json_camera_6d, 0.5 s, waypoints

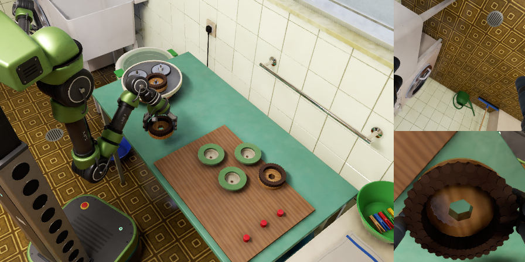R -151 -18 1444, 1 68 73, -100 -3 4, 100, tips 0 -58 146, 12 60 147, -12 59 147. L -904 -497 1866, -11 26 96, -55 79 -28, 126, tips 0 75 145, 12 -74 147, -12 -74 147. Base. Camera 1981, 0 -68 -73
{"right": {"position": [-0.151, -0.018, 1.444], "rotation": [-0.048, 0.729, -0.683, -0.999, -0.030, 0.038], "gripper": 0.100, "thumb": [0.000, -0.058, 0.146], "index": [0.012, 0.060, 0.147], "middle": [-0.012, 0.059, 0.147]}, "left": {"position": [-0.904, -0.497, 1.866], "rotation": [0.825, 0.562, -0.053, -0.553, 0.786, -0.276], "gripper": 0.126, "thumb": [0.000, 0.075, 0.145], "index": [0.012, -0.074, 0.147], "middle": [-0.012, -0.074, 0.147]}, "base": [0.000, 0.000, 0.000]}

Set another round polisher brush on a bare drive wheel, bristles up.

{"right": {"position": [-0.229, -0.201, 1.540], "rotation": [0.340, 0.694, -0.635, -0.941, 0.250, -0.230], "gripper": 0.085, "thumb": [0.000, -0.035, 0.146], "index": [0.012, 0.040, 0.148], "middle": [-0.012, 0.038, 0.148]}, "left": {"position": [-0.905, -0.497, 1.866], "rotation": [0.826, 0.562, -0.054, -0.553, 0.786, -0.276], "gripper": 0.126, "thumb": [0.000, 0.075, 0.145], "index": [0.012, -0.074, 0.147], "middle": [-0.012, -0.074, 0.147]}, "base": [0.000, 0.000, 0.000]}
